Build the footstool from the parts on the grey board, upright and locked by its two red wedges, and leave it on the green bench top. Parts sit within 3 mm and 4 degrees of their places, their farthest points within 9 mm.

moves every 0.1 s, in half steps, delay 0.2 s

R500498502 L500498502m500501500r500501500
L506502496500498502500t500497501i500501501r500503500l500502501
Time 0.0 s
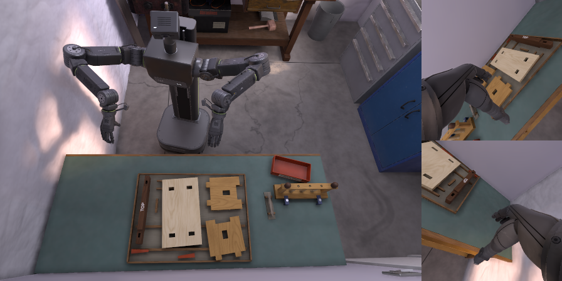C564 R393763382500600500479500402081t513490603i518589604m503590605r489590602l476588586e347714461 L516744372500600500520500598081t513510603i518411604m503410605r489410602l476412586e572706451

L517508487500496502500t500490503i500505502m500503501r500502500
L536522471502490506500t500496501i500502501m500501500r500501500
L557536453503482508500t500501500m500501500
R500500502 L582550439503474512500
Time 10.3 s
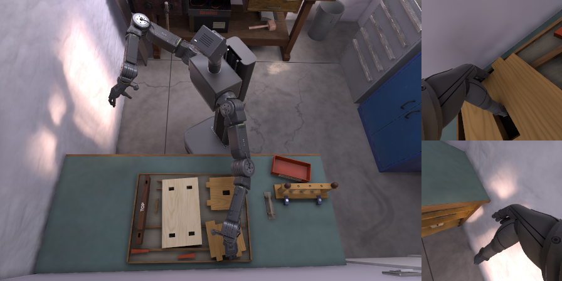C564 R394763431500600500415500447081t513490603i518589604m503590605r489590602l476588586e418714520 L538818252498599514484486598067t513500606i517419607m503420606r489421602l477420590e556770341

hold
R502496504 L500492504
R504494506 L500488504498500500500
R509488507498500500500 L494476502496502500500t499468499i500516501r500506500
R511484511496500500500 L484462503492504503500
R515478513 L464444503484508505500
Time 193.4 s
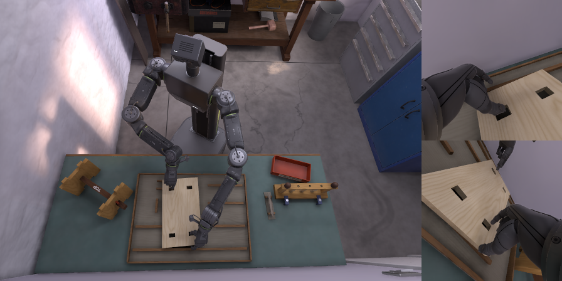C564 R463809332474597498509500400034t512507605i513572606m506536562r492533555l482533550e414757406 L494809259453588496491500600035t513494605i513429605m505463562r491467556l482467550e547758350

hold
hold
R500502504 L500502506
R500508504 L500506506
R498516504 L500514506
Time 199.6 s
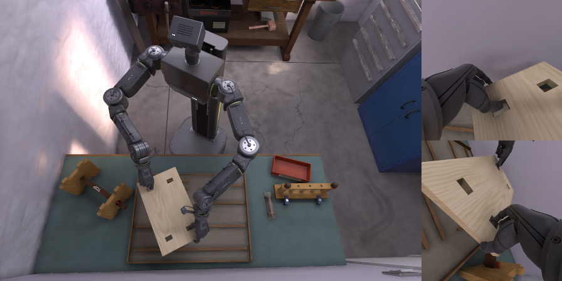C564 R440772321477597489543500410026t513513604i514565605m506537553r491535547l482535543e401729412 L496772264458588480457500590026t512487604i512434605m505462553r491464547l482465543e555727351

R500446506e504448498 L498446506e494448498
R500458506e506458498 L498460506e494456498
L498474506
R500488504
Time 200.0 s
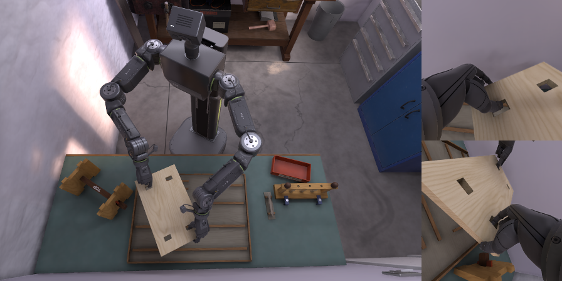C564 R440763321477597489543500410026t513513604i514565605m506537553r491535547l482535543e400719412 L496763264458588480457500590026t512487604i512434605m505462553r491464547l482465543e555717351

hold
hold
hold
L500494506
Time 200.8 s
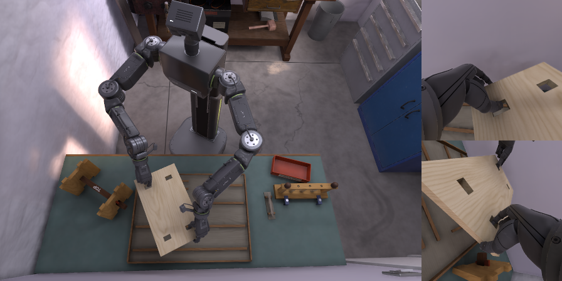C564 R440761321477597489543500410026t513513604i514565605m506537553r491535547l482535543e400716412 L496761264458588480457500590026t512487604i512434605m505462553r491464547l482465543e555714351

B499466522
B499455528
B500446534
B500439538
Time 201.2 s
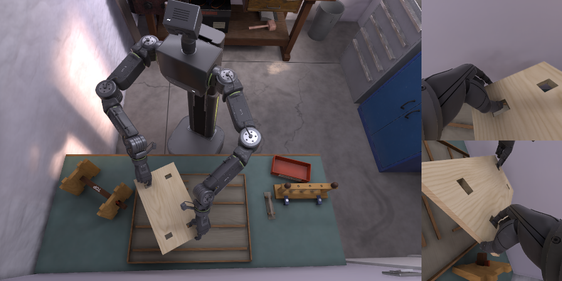C564 R439761323477597488546500411026t513513604i514565605m506537553r491535547l482535543e395716412 L497761267458588478453500588026t512487604i512434605m505462553r491464547l482465543e552714357

B500435542
B500433543
B501433543
B500434542
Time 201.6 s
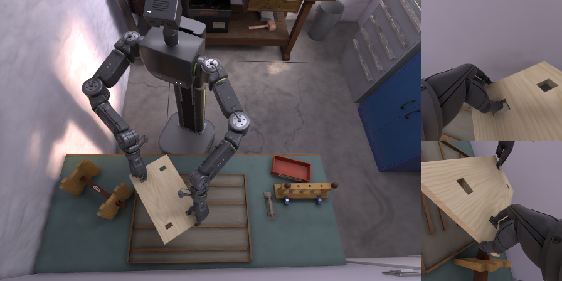C564 R432760330479597485555500417026t513513604i514565605m506537553r491535547l482535543e380716413 L496761281461588474444500583026t512487604i512435605m505462553r491464547l482465543e541714375

B500439539
B500445535
B500454529
R504496502 B499464523
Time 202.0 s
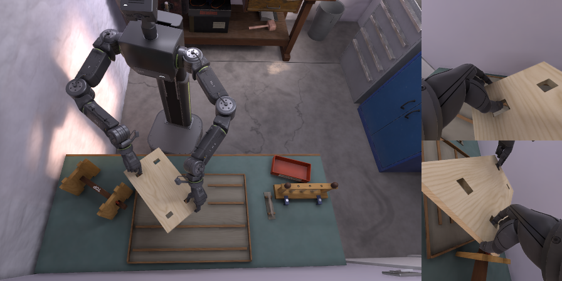C564 R425760335481597483565500424026t513513604i514565605m506537553r491535547l482535543e363716412 L494761295465588469434500575026t512487604i512435605m505462553r491464547l482465543e528714394

B499475516
B500487509
hold
hold
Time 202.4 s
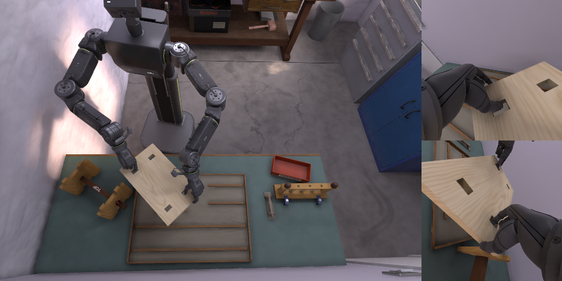C564 R420760338482597482570499429026t513513604i514565605m506537553r491535547l482535543e354716411 L492760303467588467429500571026t512487604i512434605m505462553r491464547l482465543e519714405

hold
hold
hold
hold
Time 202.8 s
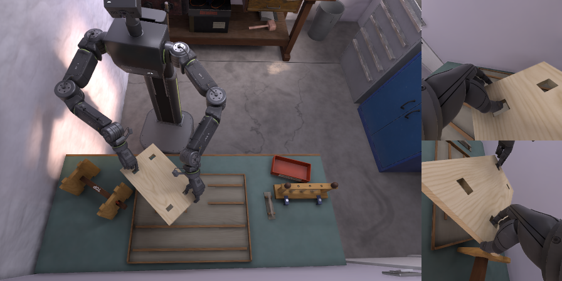C564 R421761338482597482571500429026t513513604i514565605m506537553r491535547l482535543e353716410 L493761303467588467429500570026t512487604i512434605m505462553r491464547l482465543e519714405

hold
hold
R498494504
R488494503 L489494507
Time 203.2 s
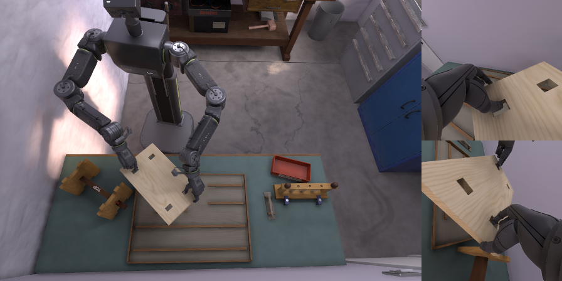C564 R420760338482597481571500429026t513513604i514565605m506537553r491535547l482535543e353716410 L492760303467588467429500570026t512487604i512434605m505462553r491464547l482465543e519714405

R472494502500498500500 L475492508500498500500
R450494500500496500500 L455492510500496500500
R430496497 L437494511500494500500
R409496495500494500500 L417494513500494500500
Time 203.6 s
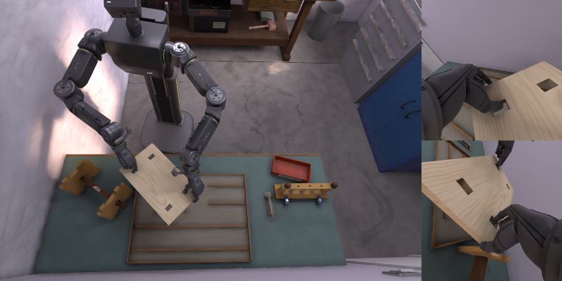C564 R419760338482597481571500429026t513513604i514565605m506537553r491535547l482535543e352716410 L491761303467588467429500570026t512487604i512435605m505462553r491464547l482465543e518714405

R393496494500492500500 L401494514500492500500
R383496493500492500500 L391494517500492500500e441498466
R379496493500492498500 L387496517500492500500e435498467
R377498494500492498500 L387496517500492498500e425500464
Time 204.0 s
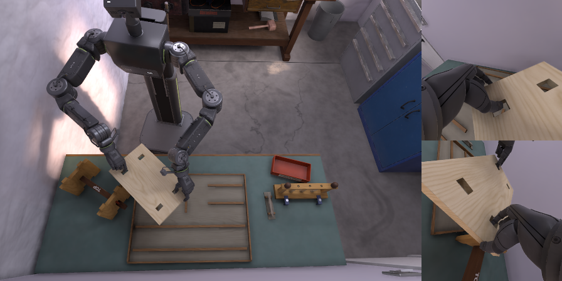C564 R406760337482597481573500432026t513513604i514565605m506537553r491535547l482535543e342717414 L479761304468588466426500567026t512487604i512435605m505462553r491464547l482465543e513714402

R379500493500492500500 L387500517500492500500e419504464
R379502491500492500500t503522495i501482496r500501500 L387500515500492500500e413506467
R379504491500492500500e464506525 L387504515500492500500e412508473
R379506491500492500500e470508522 L385506517500492500500t501481496e402510476
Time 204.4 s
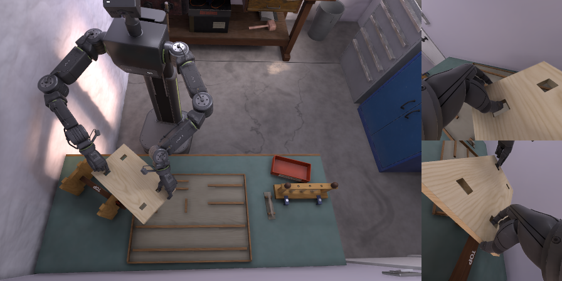C564 R385761335484597480577500436026t513513604i514565605m506537553r491535547l482535543e331718419 L460761306471589464423500564026t512487604i512435605m505462553r491464547l482465543e503714396

R379508491498492500500e477506518 L385510517500490500500e396510480
R379514491498492500500e487514511 L387514519500490500500e392514484
R381518491498492500500e494514506 L389516517500492500500e385516489
R383520491500492500500 L389518517500492500500e377520498
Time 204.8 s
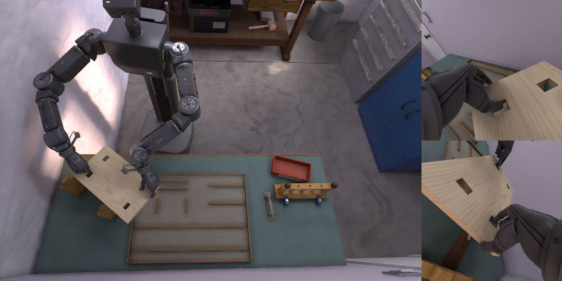C564 R364763333485597480580500440026t513513604i513565605m506537553r492536547l482535543e324720424 L441763308472589463420500559026t511487604i512435605m505462553r491464547l482465543e488715392

R389522493500492502500 L393520516498492500500e376520506
R399520494500492500500 L405522515498492500500e383520515
R415518495 L419518514
R438512499500496500500 L441512513500496500500
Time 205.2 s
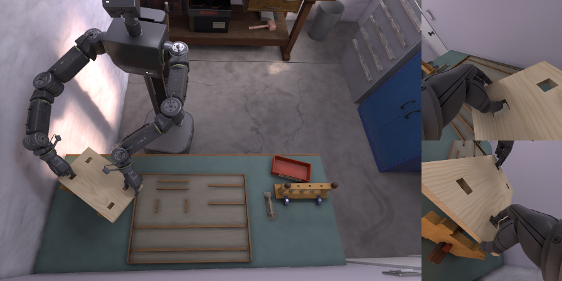C564 R344767331487597479583499444026t513513604i513565605m506537553r492536547l482535543e323722425 L422766309475589462417500555026t511487604i512435605m505462553r491464547l482465543e469718391

R460508501 L461508511
R480502504500498502500 L481504510
hold
hold
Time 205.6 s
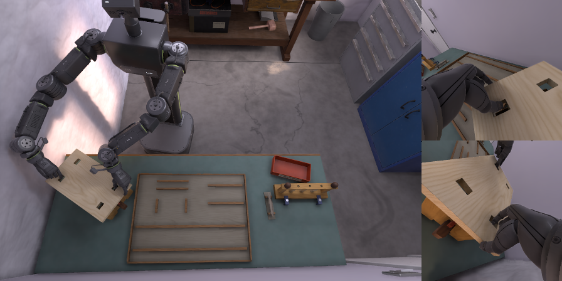C564 R331770329488597479585499447026t513513604i513565605m506537553r492536547l482535543e327723422 L409770311476589461415500552026t511487604i512435605m505462553r491464547l482465543e454720394

hold
hold
hold
hold
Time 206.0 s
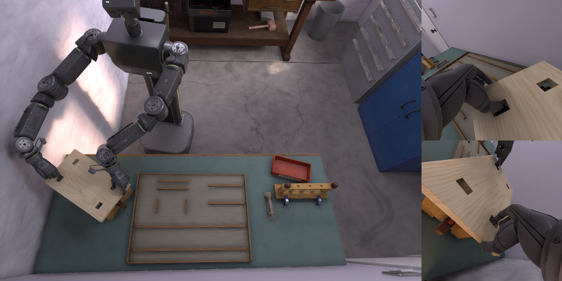C564 R330771329487597479585499448026t513513604i513565605m506537553r492536547l482535543e329722421 L408771311476589461415500552026t512487604i512435605m505462553r491464547l482465543e452721395

L506494506
L508494505
hold
hold
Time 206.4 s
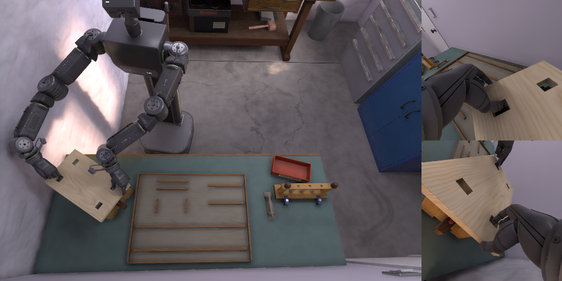C564 R330771329487597479585500447026t513513604i513565605m506537553r492536547l482535543e329722421 L408770311476589461415500552026t512487604i512435605m505462553r491464547l482465543e452721395

L507494508
hold
hold
hold
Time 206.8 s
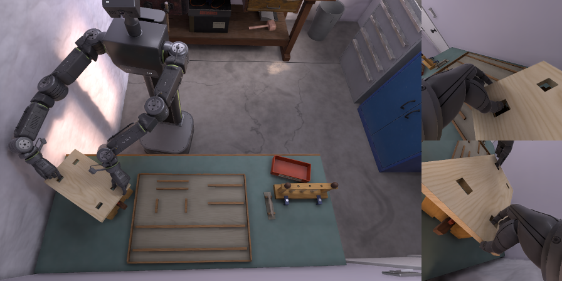C564 R330771329487597479585500448026t513513604i514566605m506537553r492536547l482535543e329722421 L408770311476589461415500552026t512488604i512435605m505462553r491464547l482465543e453721395

R504496506 L504496504
R502498506 L504498504
R505500508500502500500 L506500504
R507502508 L508502503500502500500
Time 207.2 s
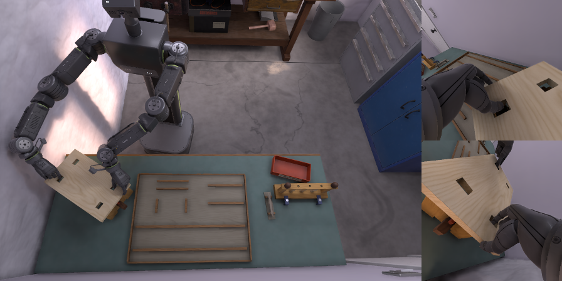C564 R330771329487597479585500448025t513513604i514566605m506537553r492536547l482535543e329722421 L409770311476589461415500552026t512488604i512436605m505462553r491464547l482465543e453721395

R507502510 L508502505
R507500510500502500500 L506502506
hold
hold
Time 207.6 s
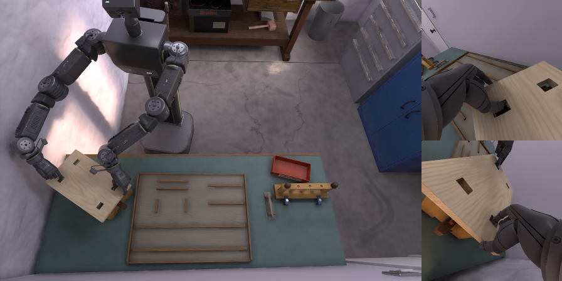C564 R330772329487597479585500447025t513514604i514566605m506537553r492536547l482535543e329723421 L409772311476589461415500553026t512488604i512436605m505462553r491464547l482465543e453721395

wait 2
L506496506
R505496508 L506496504500502502500
R507498508500502500500 L506498504
R507500510 L506502504
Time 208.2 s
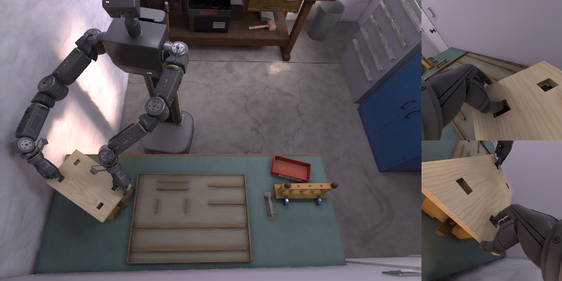C564 R330772329487597479585500447025t513514604i514566605m506537553r492536547l482535543e328723422 L409772311476589461415500553026t512488604i512436605m505462553r491464547l482465543e453722395

R505502508 L506504506
R505504508 L504506506
R503504508 L504504506
R505502508 L504504506
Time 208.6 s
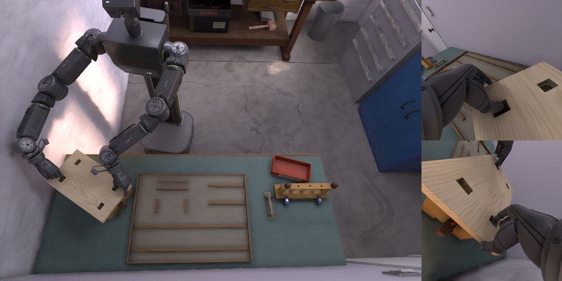C564 R331773329487597479584500446025t513514604i514566605m506537553r492536547l482535543e328724422 L409773311475589461416500553026t512488604i512436605m505462553r491464547l482465543e453722395

R505502508
R504500506
L504498506
hold
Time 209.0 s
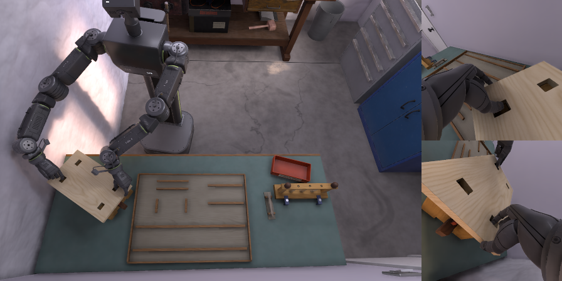C564 R331774330487597479584499446025t513514604i513566605m506537553r492536547l482535543e328725422 L409774311475589461416500553026t512488604i512436605m505462553r491464547l482465543e453723395

hold
Rt503518497i501483497 Lt499482497i503518497
Rt503514498i500487498 Lt498486498i502514498r500499500
Rt503512499i500489499 Lt498489499i502511499
R502500506t502508499i500493499 L502500504t498493499i501508499
Rt501503500i501497500 Lt499497500i500503500r500501500
Rt500500499i501500500 L502502504t500501500i499500500
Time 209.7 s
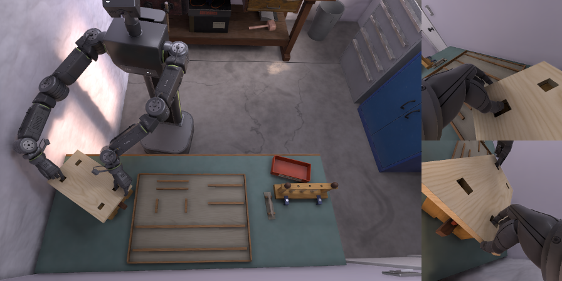C564 R331775330487597479584500446026t512513604i513566605m506537553r492536547l482535543e328725422 L409774311475589461415499553027t513488605i513435605m505462553r491464547l482465543e453723395

R502500504t500499500i500501500 Li500499500
Rt500498500i500501500 Lt500502500i501499500
Rt500497500i500502500 Lt500503500i501498500
Rt500493500i500506500m500500501r500499501l500499501 Lt499506500i500494500m500500501r500500501l500501501
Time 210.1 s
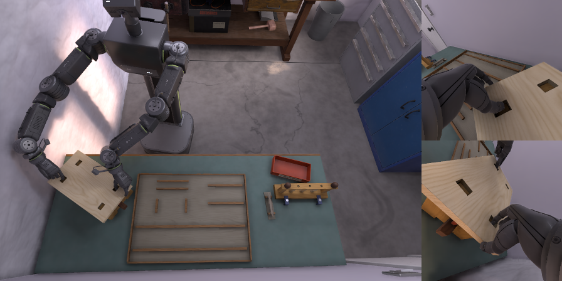C564 R331775330487597479584499446028t512512604i513568605m506537553r492536547l482535543e329725422 L409775311475589462416499554029t513489605i512434606m505462553r491465547l482465543e453723395

R504500504500500502500t500495500i500507500m500499505r500500503 Lt499507500m500501505r500502502l500500502
Ri500507500m500499506r500499503l500498504 Lm500500505r500501505l500501503
Ri500505500m500499506r500499506 Lt498505500m500500505
Rm500500505l501499505 Lm500500505r500500503l501502504
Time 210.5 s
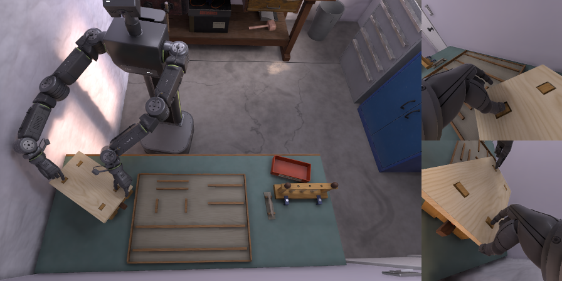C564 R331775330487597479584499446035t512507604i513572605m506537555r492535548l481535543e329725422 L410775311475589462416499554033t514492605i513429606m505463554r491465548l481465544e453723395

Rr500499504 Lt497504500r500500502
R502498502t500501500i500501500r500500502l501500503 L502498504t497503499r500500502
R502494502 L502494504t497502499m500500501l500500502
R504488504i501500500r500500501l500500501 L502488502t497501499r500500502
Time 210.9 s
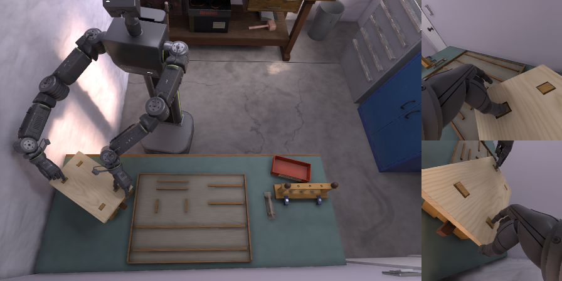C564 R331775330487597479584500446037t512506604i512576605m506536562r492534554l482533548e328725422 L409775311475589462416499554037t514495605i513428606m505463561r491466553l482467548e453723395

R513480509i500499500 L500480502500506500500t498499500
R521474514i500496500 L494474502500512500500t501497501
R538474521498498500500 L484476501498522500500
R552480526 L476482500498530500500
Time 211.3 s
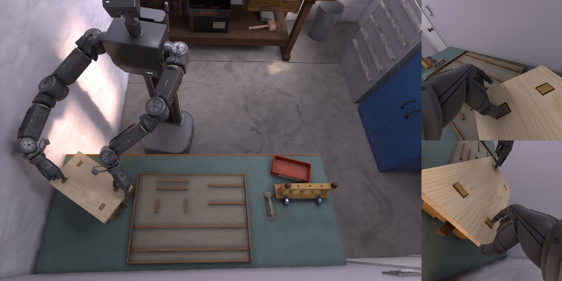C564 R331774330487597479584500446036t512507604i513576605m506536562r492534555l482533550e328725422 L409773311475589462416499554038t511496604i513428606m505463562r491466555l482467550e453723395

R560492529498496500500 L470490496498538500500t501499500
R558502530e479502516 L466496497498542500500
R544514523 L468502497498540502500
R529520514500498500500 L474508498498534502500
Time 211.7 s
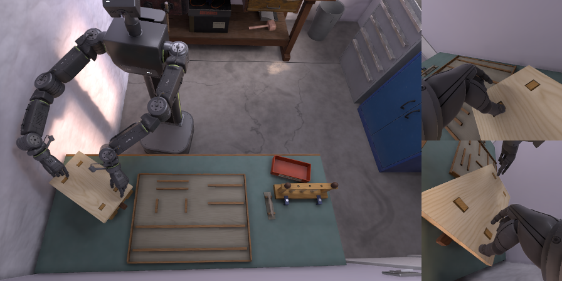C564 R338771333487597478585500447035t512507604i513572605m506536562r492534556l482533550e322725427 L405770310469589466425500567036t512494605i513428606m505463562r491466555l482467550e455721394

R515524509 L482516499500524502500
R508522505 L490522501500514500500
R504518504 L496524502
L502522504
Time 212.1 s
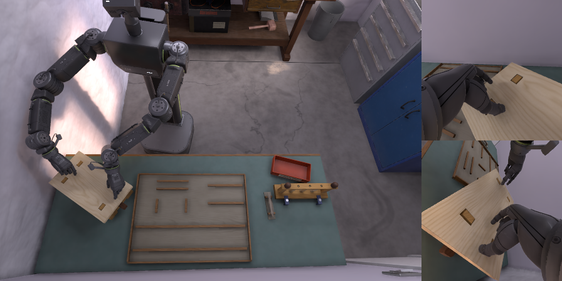C564 R344774336487597478585500448035t512507604i513572605m506536562r492534556l482533550e320726429 L399772309462588472441500581035t513493605i513428606m505463562r491466555l482467550e456722394

R502500504 L502516504
R502488506
R503470514i501499500 L502504504t499497500i499503500m500500499r500500499l501500499
R504452522t501497500i501502500 L502492506m500500498r500500498l501500498e506490498
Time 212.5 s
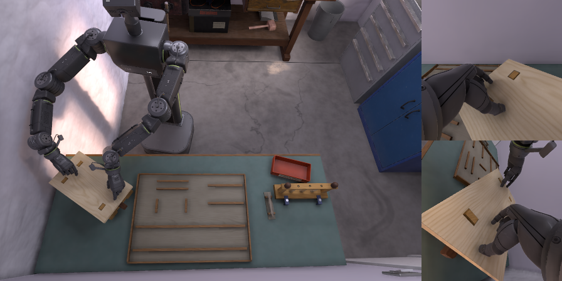C564 R344775336487597478586500448035t512507604i512573605m506536562r492534556l482533550e320727429 L399775310462588473443501582035t513493605i513428606m505463562r491466555l482467550e455724395

R507440536t501491500i500508500 L505472518m500500497e525478490
R510432545t501487500i500511500 L508450529r500500498
R510438547t500486499i500513499 L511434543t500504500i500496500m500501500r500500499
R509452539t500490499i500509499 L512432551t500513500i500487500m500500502r500500501l500500501
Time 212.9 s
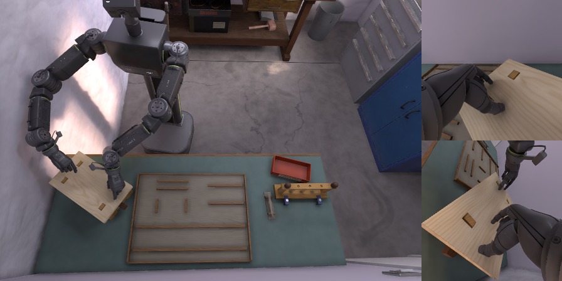C564 R344770339487597478585500448039t513504604i513575605m506536562r492534556l482533550e316724432 L399774310462588473443500582032t513491605i513430606m505463560r491466554l482467548e456723394

R506472524i500505499 L512444545t500519499i500482498m500500503r500500502
L508458531
R502496504 L505476518t500508498r500500502l500500501
Lr500500501
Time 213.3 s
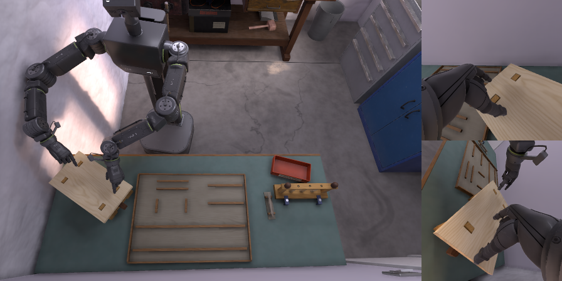C564 R346761346486597478585500448060t513490603i513588604m506536562r492534556l482533550e311721437 L400763317462588473443501582049t513503605i512418606m505463561r492466554l482467549e466717392

L502494506
hold
hold
hold
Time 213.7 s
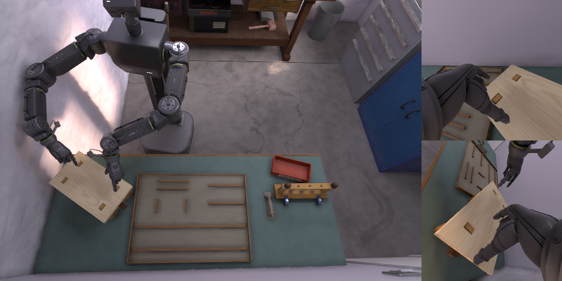C564 R346760346487597478585500448061t513489603i513589604m506536562r492534556l482533550e311721437 L401761319462588473443500582060t513510603i512412604m505463562r492466555l482467550e468716391

hold
hold
L498500500
hold
L496500500
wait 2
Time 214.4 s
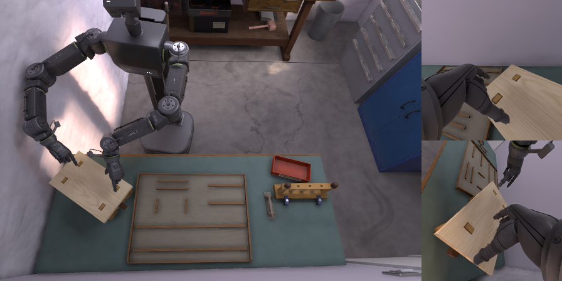C564 R346760346487597478585500448061t513489603i513589604m506536562r492534556l482533550e311721437 L400761319462588473443500582060t513510603i512412604m505463562r492466555l482467550e468716391

hold
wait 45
L500506496t500490502i500510502
L499514490t500485502i500515502
L498530478t500487502i500512502r500500499
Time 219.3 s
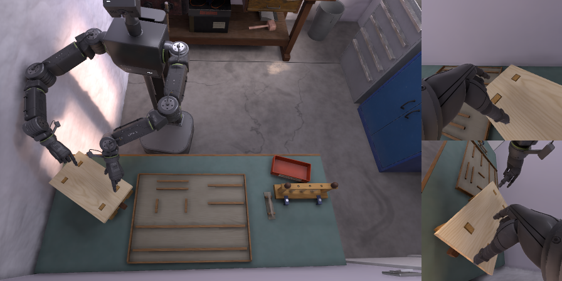C564 R346760346487597478585500448061t513489603i513589604m506536562r492534556l482533550e311721437 L400761319462588473443500582060t513510603i512412604m505463562r492466555l482467550e467716391

L496542468t500499500i501500500r500500501
L493550462t500498499i500502499r500500501
L493552462i500501499
L496548472t500497500i500503500
